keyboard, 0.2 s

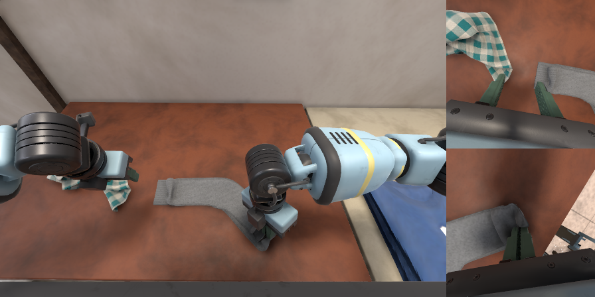R 109 488 152, 16 97 -19, 61 -25 -75, 3. L -244 406 252, -1 94 33, 100 1 0, 55. Base. Head 0 50. Camera 1343, 0 77 64, 100 0 0

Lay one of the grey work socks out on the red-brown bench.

R> a12 r14 w13 k10 l8
